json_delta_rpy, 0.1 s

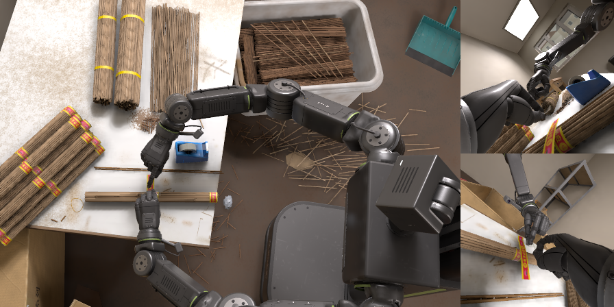R 634 -133 631, 11 29 -95, 35 88 31, 0, tips 27 66 79, 24 92 102, 5 34 54, -8 31 50, -19 31 46. L 630 -64 631, 17 -77 -62, -13 60 -79, 0, tips 11 -34 105, 14 -44 106, 5 -38 53, -9 -36 47, -18 -35 43. Camera 500 293 2024, -5 -34 -94, -99 -13 10

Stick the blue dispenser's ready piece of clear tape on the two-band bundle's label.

{"right": {"position": {"x": 0.3, "y": 0.5, "z": -1.1}}, "left": {"position": {"x": -0.5, "y": -0.2, "z": -0.4}}}
